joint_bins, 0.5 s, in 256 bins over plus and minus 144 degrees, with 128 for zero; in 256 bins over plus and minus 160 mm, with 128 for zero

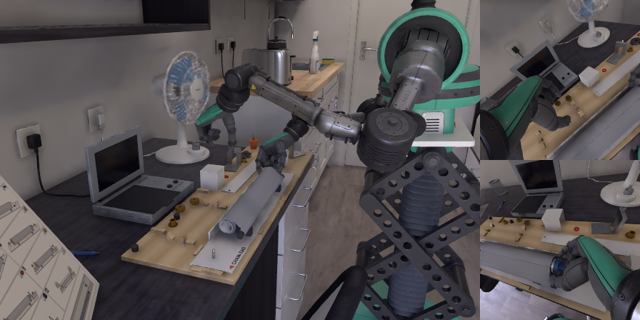R joints 24 19 -52 105 21 -53 75, 423 113 60, -13 69 -71, 98 1 -18, 28, tips 15 17 124, 16 76 126, 6 42 70, -10 40 61, -22 40 55. L joints 16 58 1 107 72 -73 4, 491 341 200, -6 -19 -98, -97 24 1, 30, tips 15 -15 125, 15 -78 125, 6 -44 74, -10 -41 66, -22 -39 60. Torso joints 267. Base. Camera 98 1270 511, 33 -89 -33, -94 -34 0

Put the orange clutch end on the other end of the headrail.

128 131 130 133 131 125 128 74 128 128 128 128 128 128 128 129 129 128 129 131 127 128 129 129 125 122 135 120 132 127 81 128 128 128 128 128 128 128 128 128 128 128 128 128 128 128 128 128 128 128
